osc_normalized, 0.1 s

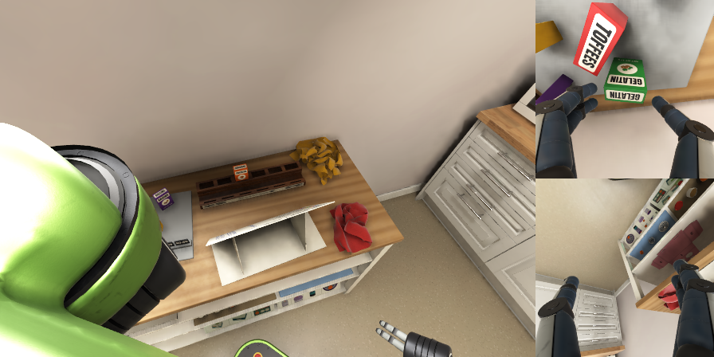R 369 -240 123, 32 17 -93, -1 98 18, 126, tips 0 -75 146, 12 74 147, -12 74 147. L 236 844 110, 32 13 -94, -47 88 -3, 75, tips 0 47 145, 12 -46 147, -12 -45 147. Base. Head 32 52. Camera 95 42 975, 52 33 -79, 53 -85 0

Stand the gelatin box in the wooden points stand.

[0.000, 0.000, 0.000, 0.000, 0.000, 0.000, -1.00, 0.000, 0.000, 0.000, 0.000, 0.000, 0.000, 0.000, 0.000, 0.000, 0.002, -0.001, -0.024, 0.000, 0.000, 0.000, -0.09, 0.000, 0.000, 0.000, 0.000, 0.000, 0.000, 0.000, 0.000, 0.000, 0.000, 0.000, 0.000, 0.000, 0.000]
